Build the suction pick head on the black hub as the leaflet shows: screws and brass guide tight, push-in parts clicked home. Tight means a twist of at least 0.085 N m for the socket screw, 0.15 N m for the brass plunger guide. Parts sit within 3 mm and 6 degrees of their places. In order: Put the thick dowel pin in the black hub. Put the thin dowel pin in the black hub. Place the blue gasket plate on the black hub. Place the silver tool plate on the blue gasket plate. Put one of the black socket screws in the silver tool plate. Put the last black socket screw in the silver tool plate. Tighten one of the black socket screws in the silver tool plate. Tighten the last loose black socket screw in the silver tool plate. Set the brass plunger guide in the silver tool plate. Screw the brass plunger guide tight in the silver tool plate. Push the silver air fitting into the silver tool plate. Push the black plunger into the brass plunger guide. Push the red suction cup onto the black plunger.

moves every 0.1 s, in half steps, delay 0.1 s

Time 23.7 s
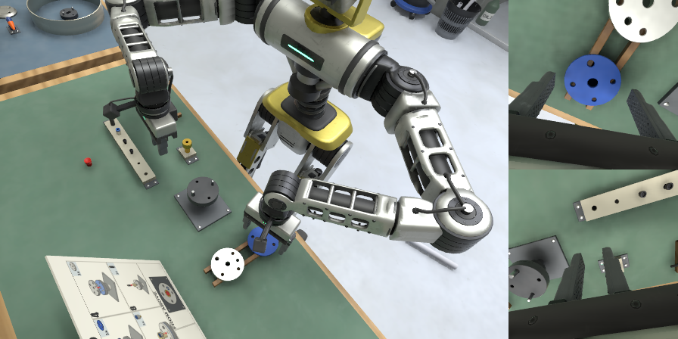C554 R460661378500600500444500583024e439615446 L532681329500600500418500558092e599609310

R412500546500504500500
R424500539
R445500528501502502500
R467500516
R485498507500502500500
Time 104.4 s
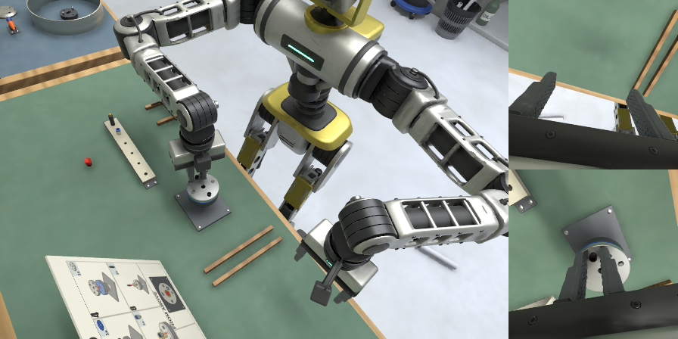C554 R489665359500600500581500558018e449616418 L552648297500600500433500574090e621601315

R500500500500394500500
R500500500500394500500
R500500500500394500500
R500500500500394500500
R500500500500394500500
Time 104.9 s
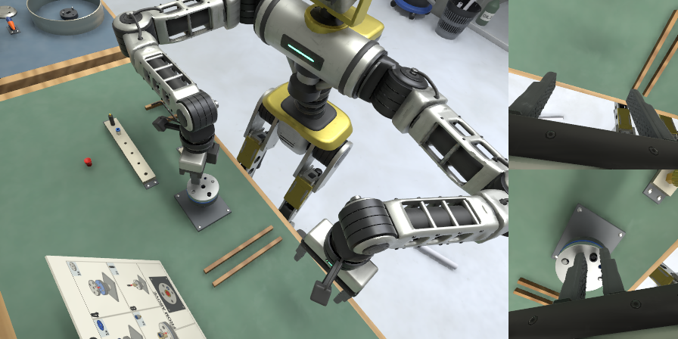C554 R489665359500600500496500600018e449614418 L552648297500600500433500574090e621601315

R500500500500394500500
R500500500501394502500
R500500500501394502500
R500500500500394500500
R500500500500394500500
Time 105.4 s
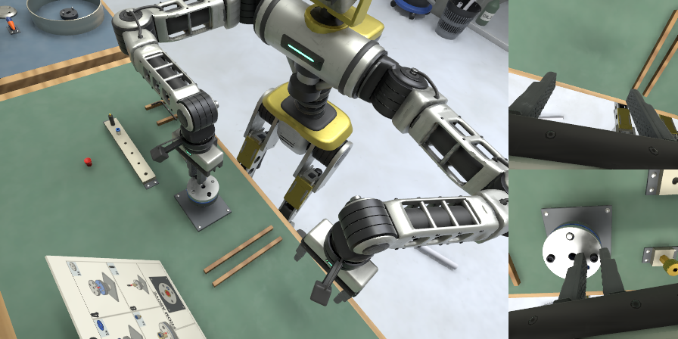C554 R490665359500600500414500552018e449613418 L552648297500600500433500574090e621601315

R500500500500394500500
R500500500500402500500
R498500501500438500500
hold
R500500500500496500500
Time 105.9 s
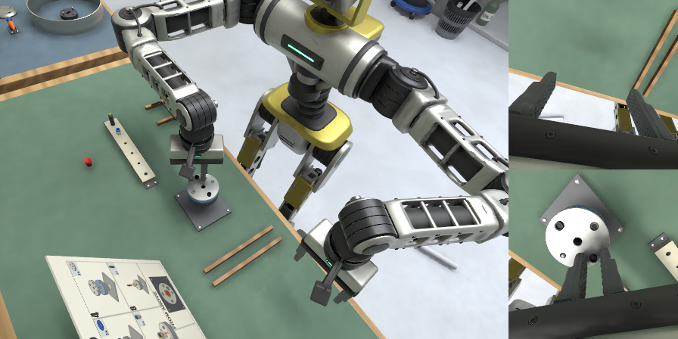C554 R489665359500600500401500487018e449612419 L552648297500600500433500574090e621601315

hold
hold
R500500500500502500482
hold
R500500500500500500500
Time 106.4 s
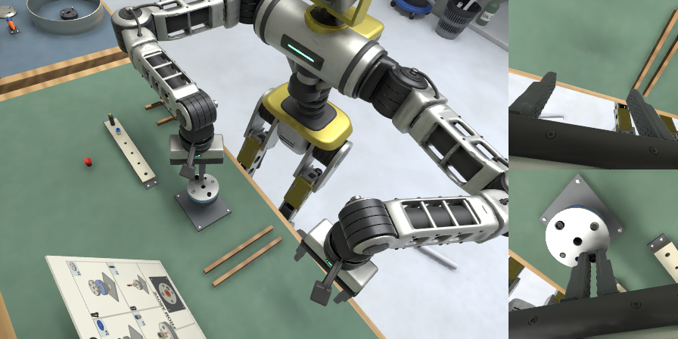C554 R489665359500600500401500487009e449612419 L552648297500600500433500574090e621601315

hold
R500500500500506500500
R500500500500544500500
R500500500500584500500
R500500500500602500500
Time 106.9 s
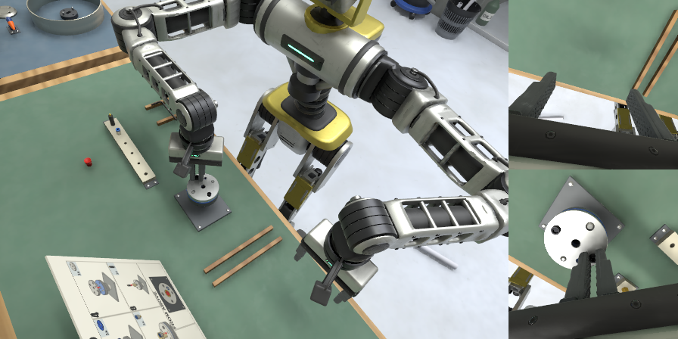C554 R489665359500600500402500519009e449613419 L552648297500600500433500574090e621601315

R500500500500604500500
R500500500500606500500
R500500500500606500500
R500500500499606498500
R502500499499606498500
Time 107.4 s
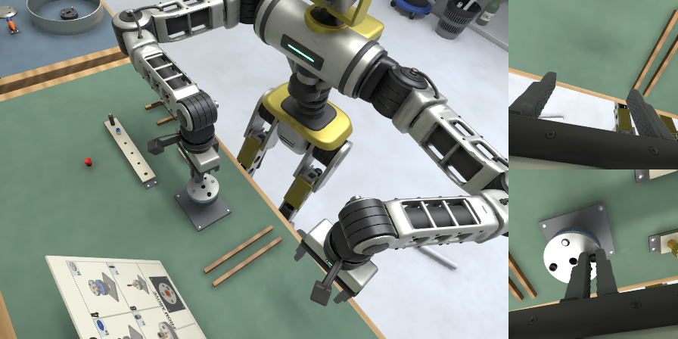C554 R489665359500600500461500592009e449614419 L552648297500600500433500574090e621601315

R502500499500606500500
R502500499500606500500
R502500499499606498500
R502500499499606498500
R502500499499606498500
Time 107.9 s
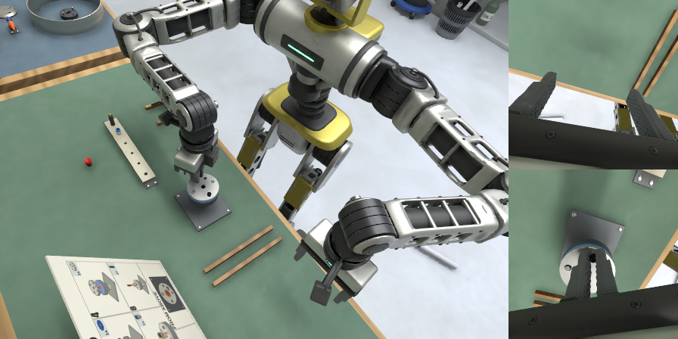C554 R489665359500600500555500583009e449616418 L552648297500600500433500574090e621601315

R502500499500606500500
R502500499500606500500
R502500499499606498500
R502500499499606498500
R502500499500606500500
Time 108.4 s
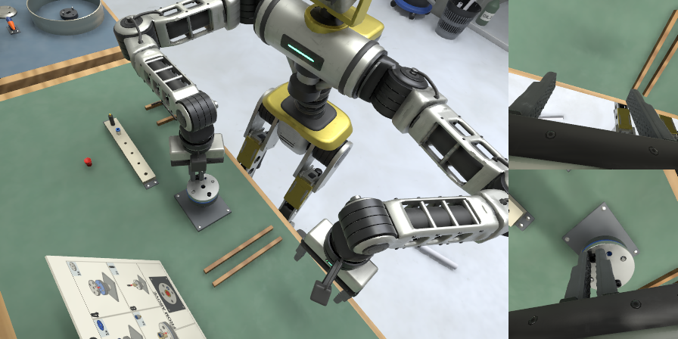C554 R489665359500600500600500500009e450618419 L552648297500600500433500574090e621601315

R502500499500606500500
R500500497500606500500
R499500498500606500500
R499500498498606501500
R499500498498606501500
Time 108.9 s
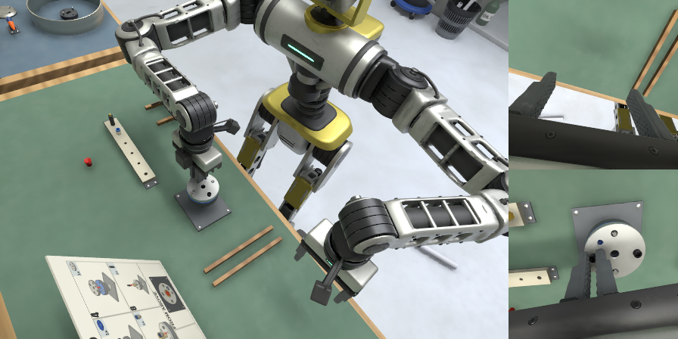C554 R489665359500600500555500416009e450620418 L552648297500600500433500574090e621601315

R499500498500606500500
R499500498499606498500
R499500498498606501500
R500500500500606500500
R500500500500598500500
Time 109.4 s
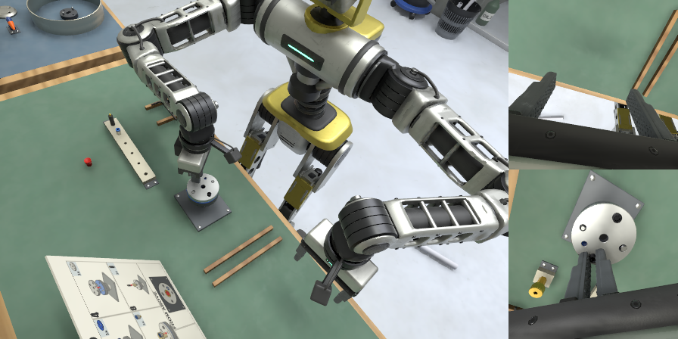C554 R489665359500600500460500408009e451623418 L552648297500600500433500574090e621601315

R500500500500562500500
R500500500500524500500
hold
hold
R500500500500498500515
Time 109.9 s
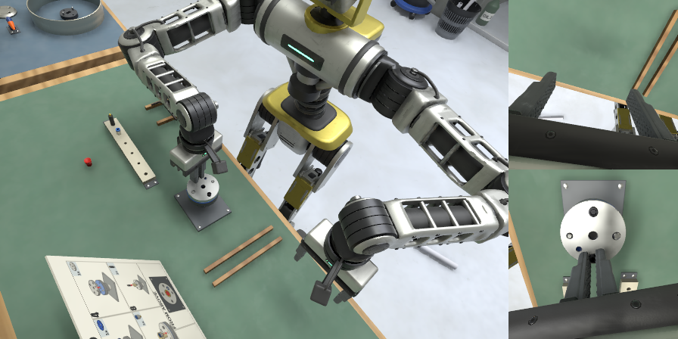C554 R489665359500600500436500423009e451624418 L552648297500600500433500574090e621601315

R500500500500498500509
hold
hold
hold
hold
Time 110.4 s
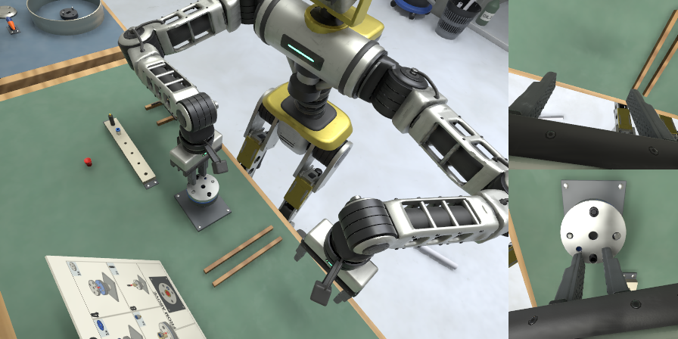C554 R489665359500600500437500422018e451624418 L552648297500600500433500574090e621601315

R500500500500494500500
R500500500500458500500
R500500500500418500500
R500498500500398500500
R500498500500394500500
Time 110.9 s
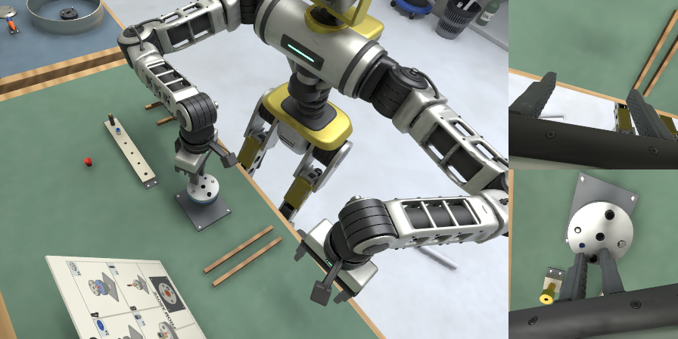C554 R489665359500600500482500402018e451622418 L552648297500600500433500574090e621601315

R500500500500392500500
R500500500500394500500
R499500498500394500500
R500500500500394500500
R500500500500394500500
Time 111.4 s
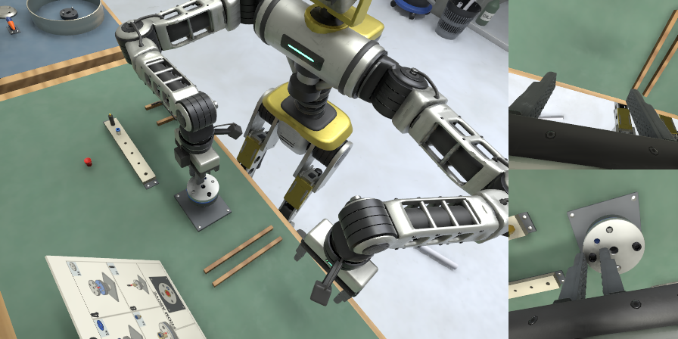C554 R489665359500600500573500431018e450619418 L552648297500600500433500574090e621601315

R500500500500394500500
R500500500498394501500
R500500500500394500500
R500500500500394500500
R500500500500394500500
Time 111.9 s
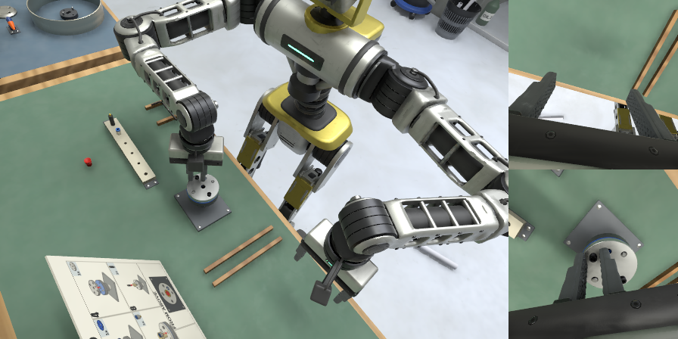C554 R489665359500600500597500523018e450617418 L552648297500600500433500574090e621601315

R500500500500394500500
R500500500500394500500
R500500500500394500500
R500500500500394500500
R500500500500394500500
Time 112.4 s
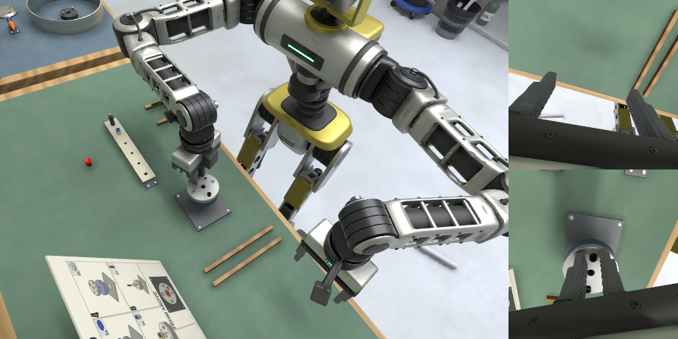C554 R489665359500600500534500594018e449615418 L552648297500600500433500574090e621601315

R500500500500394500500
R500500500500394500500
R500500500500394500500
R500500500500394500500
R500500500500394500500
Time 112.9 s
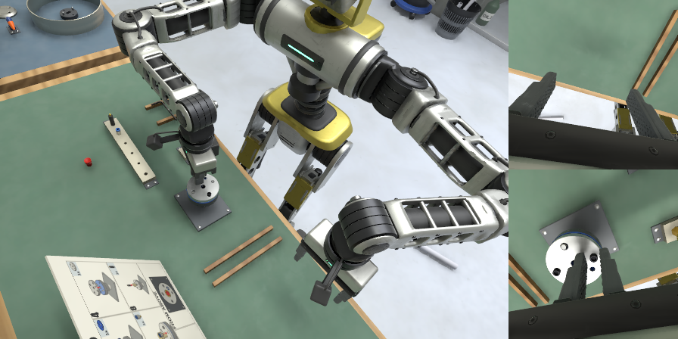C554 R489665359500600500433500574018e449614419 L552648297500600500433500574090e621601315

R500500500500394500500
R500500500498396501500
R500500500500394503500
R500500500501400502500
R500500500500438500500
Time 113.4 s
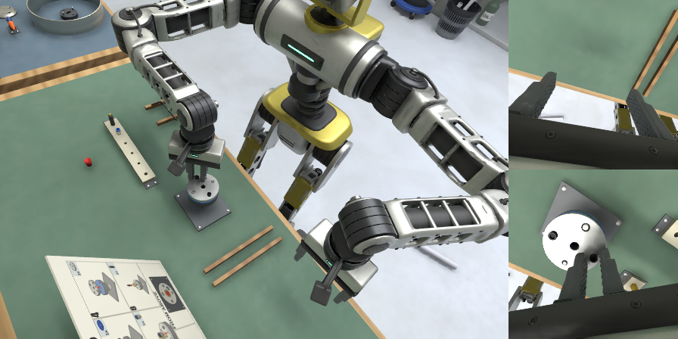C554 R489665359500600500400500497018e449612418 L552648297500600500433500574090e621601315

R500500500500478500500
hold
hold
R500498500500500500482
hold
